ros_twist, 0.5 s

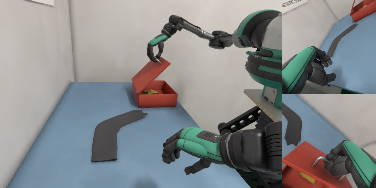R 489 -275 232, -4 -1 -100, 94 33 -4, 0, tips 15 40 124, 21 50 125, 4 49 124, -13 49 122, -28 55 110. L 363 339 116, 27 -21 -94, -73 59 -34, 26, tips 15 -26 125, 21 -67 125, 4 -67 125, -13 -67 122, -28 -69 109. Base. Camera 428 693 418, 12 -92 -37, -99 -15 6

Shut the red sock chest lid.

right_twist: {linear: {x: -0.130, y: -0.043, z: -0.159}, angular: {x: 0.03, y: -0.07, z: 0.00}}
right_gripper: {position: 0.000}
right_thumb: {thumb_x: 0.000, thumb_y: 0.000, thumb_z: 0.000}
right_index: {index_x: 0.000, index_y: 0.000, index_z: 0.000}
right_middle: {middle_x: 0.000, middle_y: 0.000, middle_z: 0.000}
right_ring: {ring_x: 0.000, ring_y: 0.000, ring_z: 0.000}
right_little: {little_x: 0.000, little_y: -0.003, little_z: -0.001}
left_twist: {linear: {x: 0.000, y: 0.000, z: 0.000}, angular: {x: 0.00, y: 0.00, z: 0.00}}
left_gripper: {position: 0.026}
left_thumb: {thumb_x: 0.000, thumb_y: 0.000, thumb_z: 0.000}
left_index: {index_x: 0.000, index_y: 0.000, index_z: 0.000}
left_middle: {middle_x: 0.000, middle_y: 0.000, middle_z: 0.000}
left_ring: {ring_x: 0.000, ring_y: 0.000, ring_z: 0.000}
left_little: {little_x: 0.000, little_y: 0.000, little_z: 0.000}
cmd_vel: {linear: {x: 0.000, y: 0.000}, angular: {z: 0.000}}
